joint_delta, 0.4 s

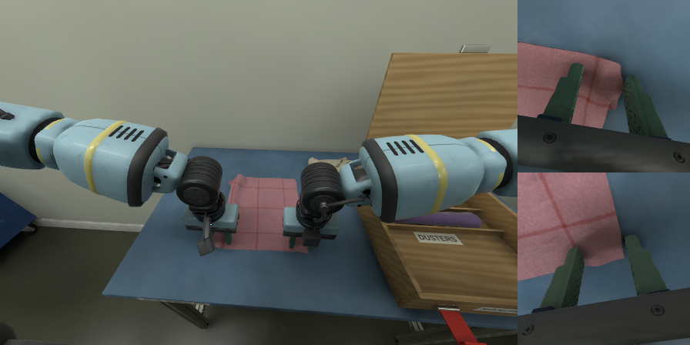R joints 134 25 -115 115 -85 68 86, 423 -86 19, 0 -1 -100, 0 -100 1, 42. L joints 138 31 -120 120 96 -65 83, 417 129 23, -1 0 -100, 0 100 0, 40. Torso joints 382. Base. Head 5 42. Camera 207 7 451, 74 6 -67, 9 -100 0

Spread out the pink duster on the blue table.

R540517532489556541462500 L550516521484568465451500 T499 B500500500 E500500
